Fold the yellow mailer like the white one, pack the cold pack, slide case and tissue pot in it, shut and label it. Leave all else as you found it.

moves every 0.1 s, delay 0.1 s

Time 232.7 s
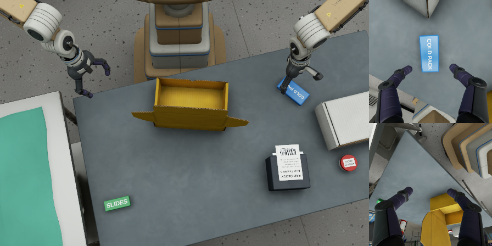C576 R424782355525596485557499582070t500455646i500541647e363704394 L586800364512599489434500425080t500549646i500452647e613704400

Rt500499500i500505500 L500499501t500495500i500504500
L503504499t500494500i500509500
L506510497t500496500i500504500
L508517496t500493499i500511499e500517497
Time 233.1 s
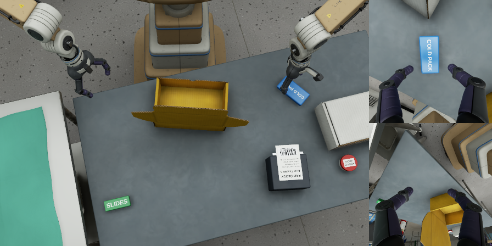C576 R424782355525596485557499582074t500454646i500545647e363704394 L587802364512599489434500425071t500545646i500457647e613704400

L509521495t500499500i500499500e500519497
Re502497499 L507521496t500495499i500508499e501520497
L503517498t500503500i500495500e501519498
L501514500
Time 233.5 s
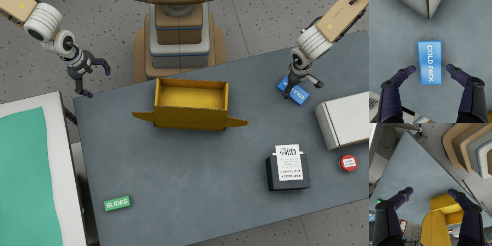C576 R424782355525596484557499582074t500454646i500545647e363704394 L590811361512599489434500425062t500541646i500462646e614711400

L501509501
L500503501
L500500502
hold
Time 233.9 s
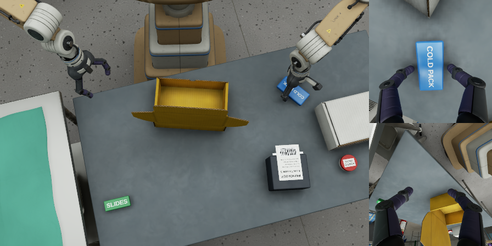C576 R424782355525596485557499582074t500454646i500545647e363703394 L590815361512599489434500425070t500544646i500457646e614715399

hold
Lt500495500i500505500
hold
Lt500495500
Lt500495500i500505500
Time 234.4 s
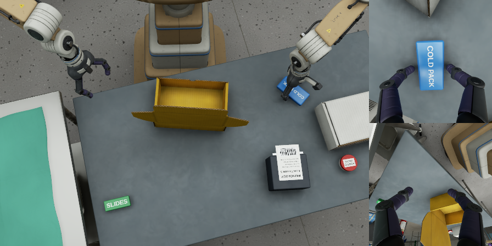C576 R424782355525596485557499582074t500454646i500545647e363703394 L590815361513599489434500425065t500541646i500459646e614715399

Lt500495500i500505500
Lt500495500i500505500
Lt500495500i500505500
Lt500495500i500505500
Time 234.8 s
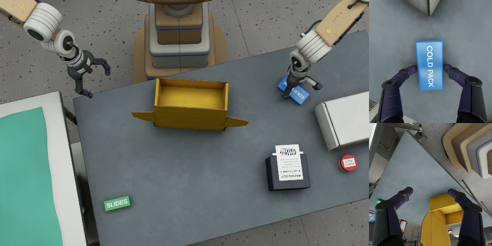C576 R424782355525596485557499582074t500454646i500545647e363703394 L590815361512599489434500425054t500535646i500464646e614715399

Lt500498500i500503500
Lt500495499i500510499
Lt500490498i500517497
Li500518497
Lt500488497i500518496
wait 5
L500496501
L500489501
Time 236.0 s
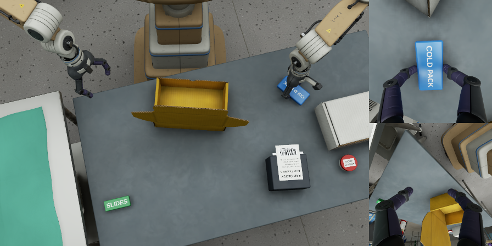C576 R424782355525596485557499582074t500454646i500545647e363703394 L590815361513599489434500425050t500533646i500466646e614715399

L500481501
L499479501
L499481501
L500488501
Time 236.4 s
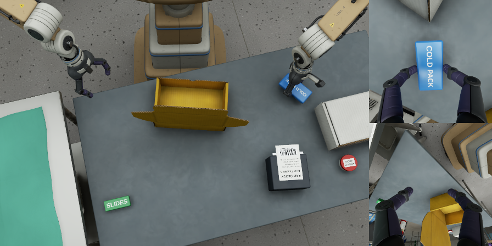C576 R424782355525596485557499582074t500454646i500545647e363703394 L590808361512599488434499425050t500533646i500466646e615712401

hold
hold
hold
L488493498500504500500
L474487495501508500500
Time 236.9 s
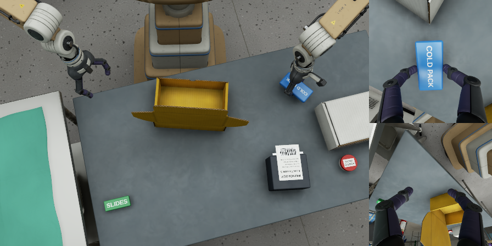C576 R424782355525596485557499582074t500454646i500545647e363703394 L590806361512599489434499425050t500533646i500466646e615711401

L459481493501513500500
L447476490501517500500
L441474489500519500500e461481470
L440474489500519501500e456475473
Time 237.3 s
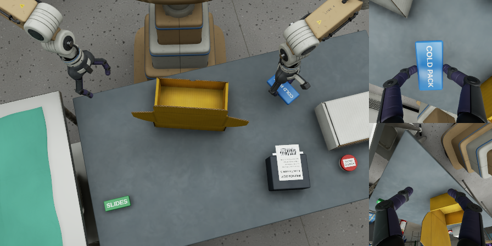C576 R424782355525596485557499582074t500454646i500545647e363703394 L574799358510599488421500438050t500533646i500466646e607707392

L438477488500520501500e453476476
L438483488500520501500e451485478
L436491488500521501500e448496479
L435498488500521501500e447501482
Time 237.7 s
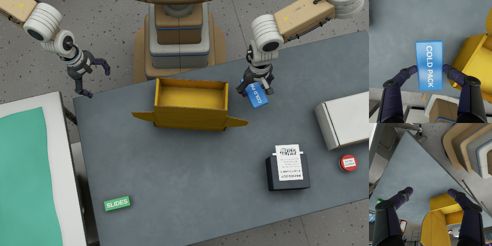C576 R424782355525596485557499582074t500454646i500545647e363703394 L548790352506599485407500464050t500533646i500466646e587697382

L435503488499521501500
L439506488498520500500
L451514491498517500500
L467524494499512501500
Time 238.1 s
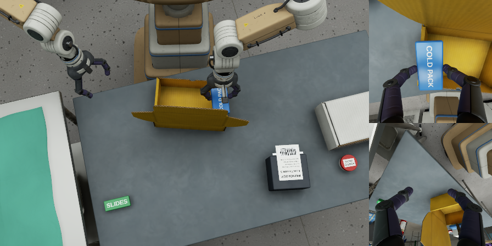C576 R424782355525596485557499582074t500454646i500545647e363703394 L519791346501599484400500494050t500533646i500466646e563699375

L482534497499507501500
L495538499
L501534500
L502525501
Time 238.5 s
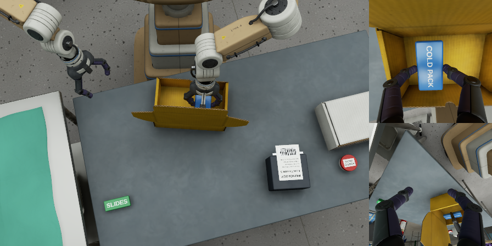C576 R424782355525596485557499582074t500454646i500545647e363703394 L509805344499599483400500506050t500533646i500466646e553708373

L501515501
L502509501
hold
hold
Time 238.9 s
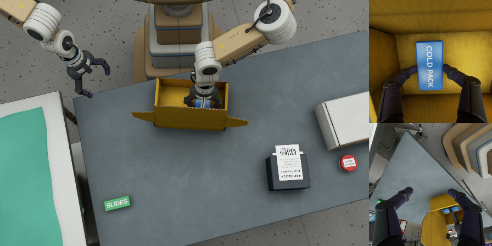C576 R424782355525596485557499582074t500454646i500545647e363703394 L509813344499599483400500506050t500533646i500466646e552714373

hold
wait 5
Lt500494499i500509499
Lt500501500i500501500
Lt500502500i500498500
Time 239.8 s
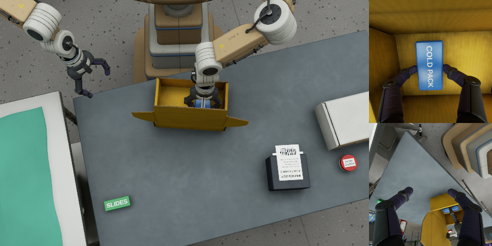C576 R424782355525596485557499582074t500454646i500545647e363703394 L509814344499599483400500506051t500533646i500466646e552715373

Lt500504500i500496500
Lt500506500i500494500
hold
Li500498500
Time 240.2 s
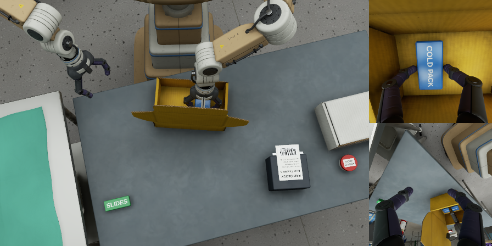C576 R424782355525596485557499582074t500454646i500545647e363703394 L509813344499599483400500506058t500537646i500462647e552715373

Lt500501500
L501498501
L501497501
L501489501
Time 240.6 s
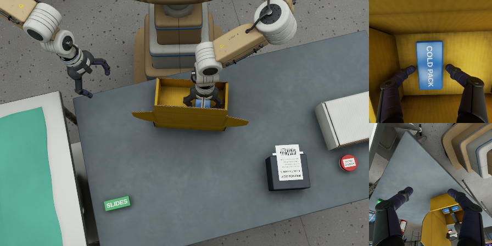C576 R424782355525596485557499582074t500454646i500545647e363703394 L509813344499599483400500506064t500541646i500460647e552714373

L502478501
L502465502
L502453501
L501452501
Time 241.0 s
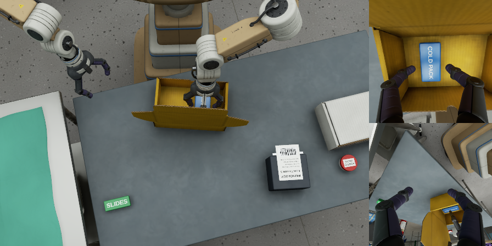C576 R424782355525596485557499582074t500454646i500545647e363703394 L510799344499598482400500506064t500541646i500460647e555705374

L501458501
L501472502
L501488502
hold
